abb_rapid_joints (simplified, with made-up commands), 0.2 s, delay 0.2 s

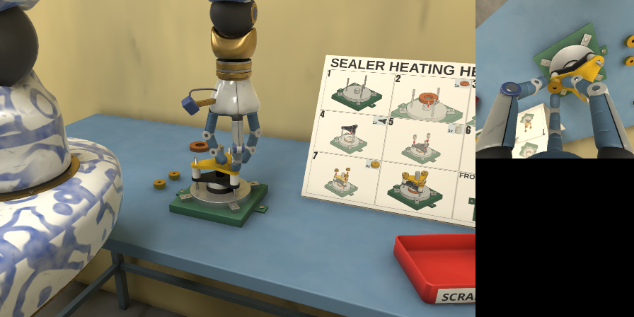R joints 69 31 42 129 -39 33 -28, 354 -188 110, -1 0 -100, 86 51 -1, 28, tips 0 -22 147, 19 11 147, -19 11 147. Torso joints 584. Base. Camera -280 -458 404, 85 35 -39, 38 -92 0
MoveAbsJ [68.9,31.3,41.9,128.9,-39.4,33.5,-27.8], v10, fine, tool0;
g_MoveTo 27.5;
Set_thumb [0.0,-21.7,147.0];
Set_index [18.9,11.0,146.6];
Set_middle [-18.7,11.2,146.7];
Set_torso [583.7];
Set_base [0.0,0.0,0.0];

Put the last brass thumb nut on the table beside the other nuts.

MoveAbsJ [68.3,31.7,41.3,129.0,-40.1,32.9,-27.3], v20, fine, tool0;
g_MoveTo 7.0;
Set_thumb [0.0,-17.0,147.0];
Set_index [14.9,8.0,146.6];
Set_middle [-13.4,7.7,146.8];
Set_base [0.1,0.1,0.0];
